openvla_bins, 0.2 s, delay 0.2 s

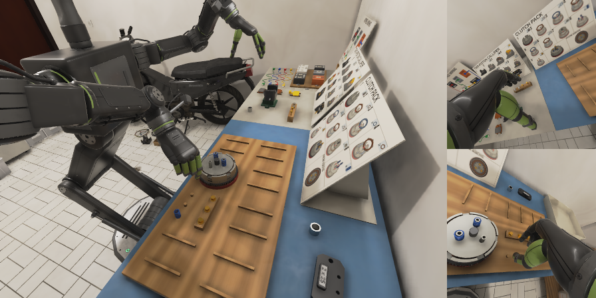R -92 66 577, 8 80 60, 71 38 -59, 16, tips 15 25 124, 15 69 125, 7 43 74, -10 40 66, -21 39 60. L 92 -374 800, 6 80 60, -97 -9 23, 96, tips 15 12 123, 21 -106 124, 4 -106 125, -13 -107 122, -28 -104 102. Base. Camera 505, -7 -80 -60

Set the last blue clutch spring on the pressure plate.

116 150 117 130 140 137 42 128 128 128 128 128 128 128 128 128 128 128 128 128 128 128 128 128 128 128 128 128 255 128 128 128 128 128 128 128 128 128 128 128 128 128 128 128 128 128 128
